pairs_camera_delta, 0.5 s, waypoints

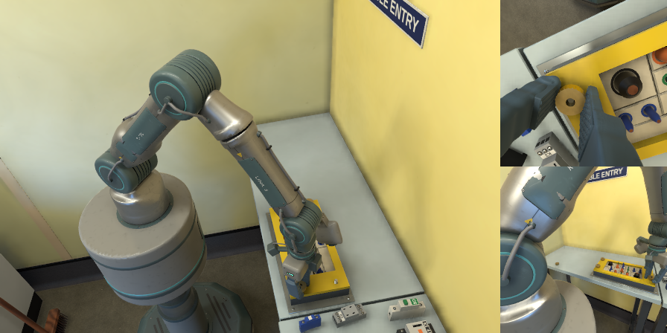R 137 303 1011, 11 73 67, 53 -61 59, 26. Base. Camera 973, -11 -74 -67

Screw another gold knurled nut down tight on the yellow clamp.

position x=+6 y=+9 z=-10 rotation rx=+6.9 ry=+48.5 rz=+44.1 grip=-26 | base forward=+0 left=+0 turn_left=+0.0
